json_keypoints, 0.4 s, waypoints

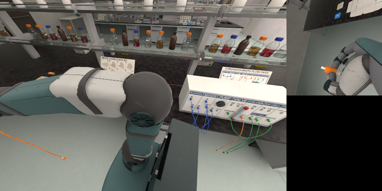R 569 183 1331, 66 75 5, 64 -52 -56, 1, tips 18 34 106, 20 56 108, 6 45 63. Base. Head -66 46. Camera -28 99 1559, 29 -64 -72, -91 -41 0
{"arm": {"points": [490.2, 92.7, 1324.6, 562.4, 188.4, 1337.0, 576.0, 177.3, 1325.1], "thumb": [18.5, 34.4, 106.2], "index": [19.9, 56.4, 107.9], "middle": [6.3, 44.7, 62.8]}, "base": [0.0, 0.0, 0.000], "head": [-1.149, 0.798]}

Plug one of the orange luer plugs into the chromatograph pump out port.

{"arm": {"points": [490.7, 93.0, 1324.4, 563.1, 188.5, 1336.6, 576.2, 177.8, 1325.0], "thumb": [20.1, 42.5, 102.4], "index": [20.5, 48.5, 103.7], "middle": [6.3, 44.6, 62.9]}, "base": [-3.8, -0.3, 0.168], "head": [-1.147, 0.798]}
